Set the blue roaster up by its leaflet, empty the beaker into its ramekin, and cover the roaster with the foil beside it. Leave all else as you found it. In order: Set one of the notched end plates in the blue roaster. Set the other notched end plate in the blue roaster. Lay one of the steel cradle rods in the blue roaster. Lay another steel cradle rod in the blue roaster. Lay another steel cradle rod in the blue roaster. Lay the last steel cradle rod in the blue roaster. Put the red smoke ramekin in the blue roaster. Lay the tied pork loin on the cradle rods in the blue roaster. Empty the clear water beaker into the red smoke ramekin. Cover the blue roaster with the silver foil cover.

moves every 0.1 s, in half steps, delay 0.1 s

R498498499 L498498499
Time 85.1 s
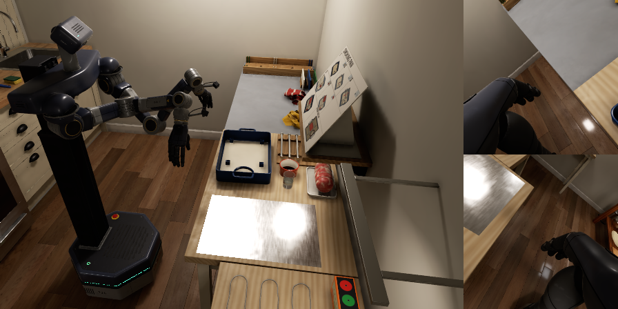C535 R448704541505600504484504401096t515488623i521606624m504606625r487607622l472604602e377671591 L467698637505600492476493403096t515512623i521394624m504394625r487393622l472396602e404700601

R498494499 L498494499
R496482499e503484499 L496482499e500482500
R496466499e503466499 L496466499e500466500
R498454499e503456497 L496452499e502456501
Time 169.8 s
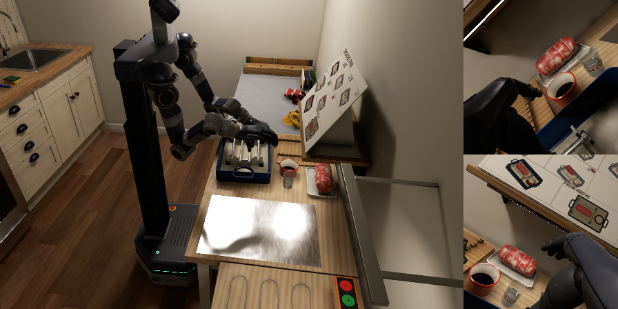C535 R530684535549585517587451495096t515488623i521606624m504606625r487607622l472604602e443708561 L540712574526596492408528529096t515512623i524398625m506394626r490460566l479461560e476701653

L587506445495512492500e556458476
L582512447495512492500
L556528459495510492500
L527540474496508492500
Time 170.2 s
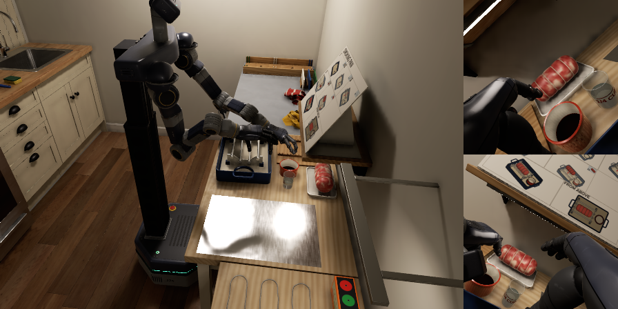C535 R530684534549585517587451495096t515488623i521606624m504606625r487607622l472604602e443708561 L560713561531594487413534536096t515512623i524398626m506394626r490460566l479461560e489692647

L507528488
hold
L495502502
L497502503
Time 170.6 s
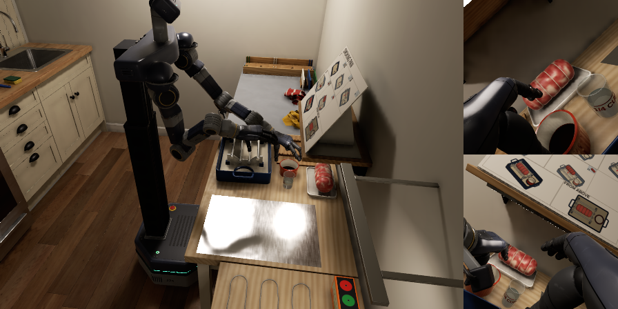C535 R530684534549585517587451495096t515488623i521606624m504606625r487607622l472604602e443708561 L564718557534593485416537539096t515512623i524398626m506393626r490460566l479461560e489691645

hold
hold
L502514501502500505500
L504528500504500512500
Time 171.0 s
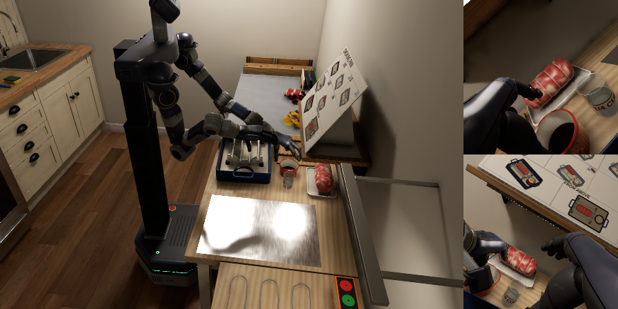C535 R530684534549585517587451495096t515488623i521606624m504606625r487607622l472604602e443708561 L564718557534593485416537539096t515512623i524398626m506393626r490460566l479461560e489691645

L507534498505500515500
L509534499508500514500
L506534500508500514500
L506528500504500512500
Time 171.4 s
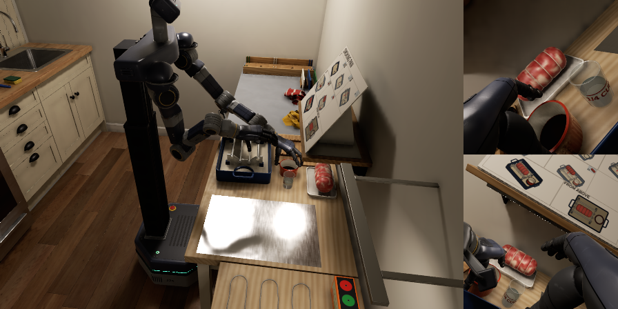C535 R530684534549585517587451495096t515488623i521606624m504606625r487607622l472604602e443708561 L565726557524596489412527540096t515512623i524398626m506393626r490460566l479461560e491689642

L502516501502500507500
hold
Li500495499
Lt500496501i500497499m500504499
